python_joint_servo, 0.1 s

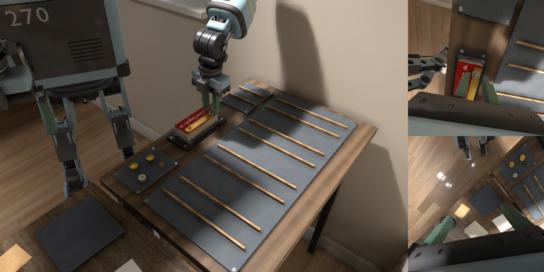R joints 98 27 -82 107 -94 96 -101, 425 -80 255, 0 0 -100, 0 100 0, 110. L joints 24 88 -53 136 54 -63 -5, 222 380 67, 0 1 -100, 87 50 0, 28. Torso joints 487. Base. Camera 976 110 627, -73 24 -64, 32 95 -2
right.servo_j([1.712, 0.465, -1.434, 1.860, -1.647, 1.681, -1.758])
right.gripper.move(0.110)
left.servo_j([0.421, 1.535, -0.925, 2.367, 0.948, -1.103, -0.079])
left.gripper.move(0.028)
torso.move(0.487)
base.move(0.000, 0.000, 0.000)

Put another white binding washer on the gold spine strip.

right.servo_j([1.711, 0.465, -1.434, 1.858, -1.647, 1.681, -1.760])
left.servo_j([0.493, 1.391, -0.875, 2.384, 0.969, -1.298, -0.051])
left.gripper.move(0.035)
